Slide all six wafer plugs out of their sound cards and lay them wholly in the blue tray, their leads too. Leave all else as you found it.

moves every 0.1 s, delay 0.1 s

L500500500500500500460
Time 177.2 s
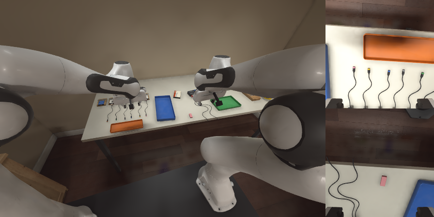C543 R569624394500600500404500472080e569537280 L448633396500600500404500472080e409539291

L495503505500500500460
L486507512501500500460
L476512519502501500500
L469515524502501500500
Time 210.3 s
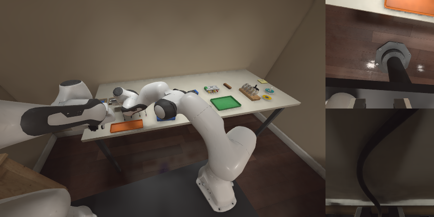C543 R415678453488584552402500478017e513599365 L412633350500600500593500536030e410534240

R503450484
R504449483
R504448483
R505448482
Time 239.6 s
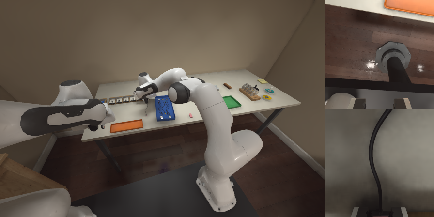C543 R459679469497599513402500479017e531587376 L412633350500600500593500536030e410534240

hold
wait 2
R501500495
R502500490
R503499485
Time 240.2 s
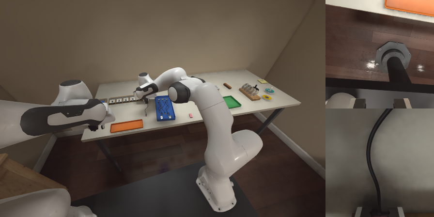C543 R459679467497599513402500479017e531586375 L412633350500600500593500536030e410534240

R504494483e507480495
R504477483e510472491
R504460485e511466486
R503450485e511465483
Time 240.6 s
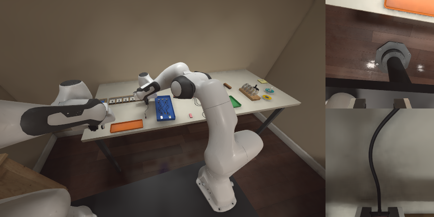C543 R461673460497599514402500479017e534577372 L412633350500600500593500536030e410534240

R503448484
R503448483
R504448481
R506449480
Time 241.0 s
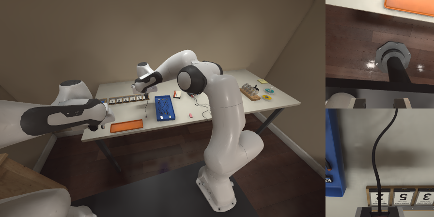C543 R463651453497599514402500479017e539561364 L412633350500600500593500536030e410534240

R510451480
R525461484500501499500
R540473488499503499500
R549486494499504500500
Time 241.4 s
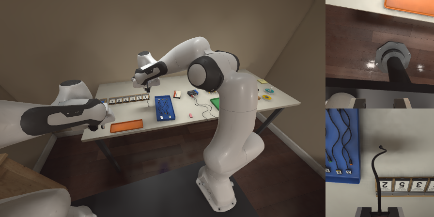C543 R471632445497599515402500480017e546548352 L412633350500600500593500536030e410534240

R552494497499504500500
R554499498499504500500
R551499499500504500500
R540499498500503499500
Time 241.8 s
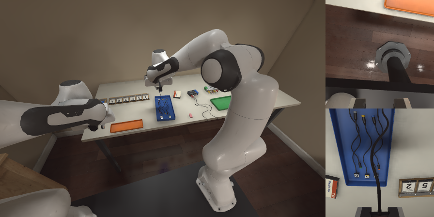C543 R494630443497599514401499486017e555540342 L412633350500600500593500536030e410534240

R528499499500502499500
R515499500
R505500500
hold
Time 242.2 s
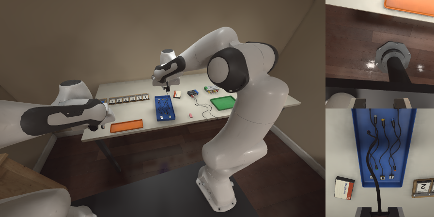C543 R504629443498599514401500488017e558537338 L412633350500600500593500536030e410534240

hold
hold
hold
hold
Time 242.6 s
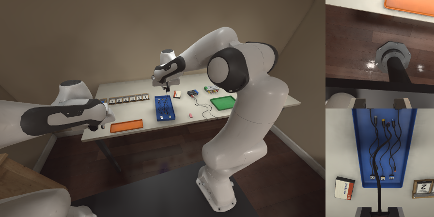C543 R504629443498599514401500488017e559537338 L412633350500600500593500536030e410534240

hold
hold
hold
hold
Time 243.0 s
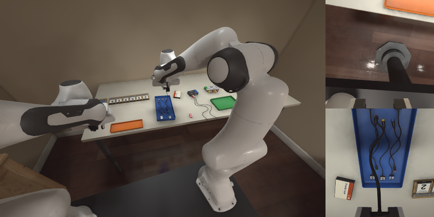C543 R504629443498599514401500488017e558537338 L412633350500600500593500536030e410534240

hold
hold
hold
hold
